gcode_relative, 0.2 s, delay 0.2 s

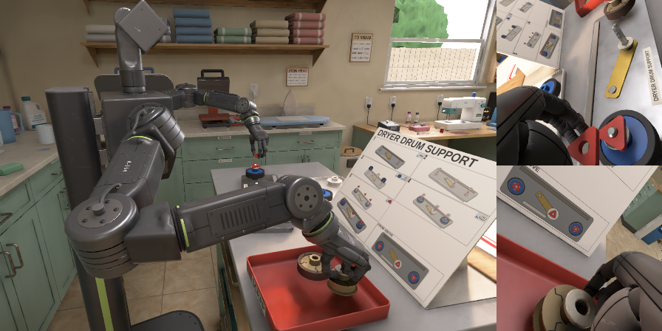R 323 -575 58, 0 0 -100, 87 -50 0, 10, tips 14 24 91, 15 55 91, 6 38 52, -9 36 47, -18 35 43. L 493 84 111, 0 0 -100, -13 99 0, 29, tips 13 -19 104, 20 -61 105, 5 -61 105, -9 -36 47, -18 -35 43. Base. Camera -36 -900 434, 42 85 -31, 90 -45 -1

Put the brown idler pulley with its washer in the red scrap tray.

T1 G91 G1 X-0.6 Y-0.9 Z-8.9 A0.0 B0.0 C0.0 S0.0
T2 G91 G1 X0.0 Y0.0 Z0.0 A0.0 B0.0 C0.0 S14.0
